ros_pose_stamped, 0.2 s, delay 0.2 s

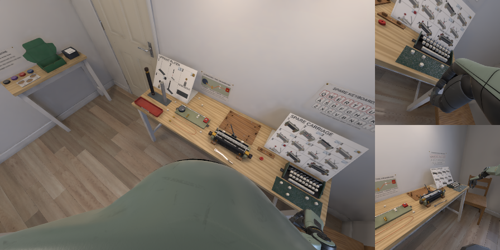R 178 -583 61, 0 0 -100, 72 -69 0, 0, tips 21 43 148, 23 68 150, 8 54 76, -13 52 67. Base. Camera 93 9 1001, 54 8 -84, 15 -99 0
pose: {position: {x: 0.1783, y: -0.5827, z: 0.0614}, orientation: {x: 0.920, y: 0.391, z: 0.001, w: 0.001}}
gripper: {position: 0.0000}
thumb: {thumb_x: 0.0207, thumb_y: 0.0428, thumb_z: 0.1480}
index: {index_x: 0.0230, index_y: 0.0679, index_z: 0.1500}
middle: {middle_x: 0.0079, middle_y: 0.0541, middle_z: 0.0760}
ring: {ring_x: -0.0134, ring_y: 0.0517, ring_z: 0.0669}
base: {forward: 0.0000, left: 0.0000, turn_left: 0.000}

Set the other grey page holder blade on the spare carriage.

pose: {position: {x: 0.1821, y: -0.5823, z: 0.0613}, orientation: {x: 0.920, y: 0.391, z: -0.002, w: 0.000}}
thumb: {thumb_x: 0.0238, thumb_y: 0.0599, thumb_z: 0.1420}
index: {index_x: 0.0247, index_y: 0.0502, index_z: 0.1430}
middle: {middle_x: 0.0079, middle_y: 0.0533, middle_z: 0.0766}
ring: {ring_x: -0.0133, ring_y: 0.0509, ring_z: 0.0674}
base: {forward: -0.0065, left: 0.0000, turn_left: 0.026}
